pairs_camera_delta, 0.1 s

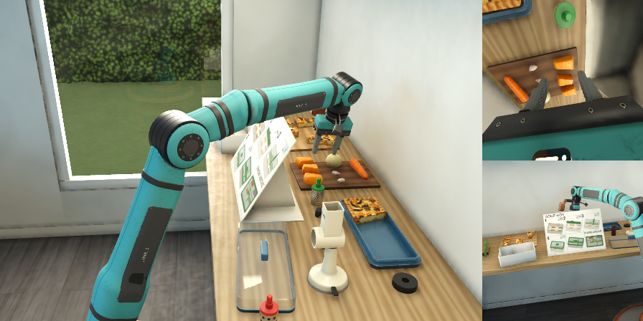R 272 -34 1497, -16 79 59, -98 -5 -20, 56. Base. Camera 761, 1 -90 -43

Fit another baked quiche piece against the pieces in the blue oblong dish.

position x=+0 y=+0 z=+0 rotation rx=-0.1 ry=+0.0 rz=+0.0 | base forward=-9 left=+11 turn_left=+0.0
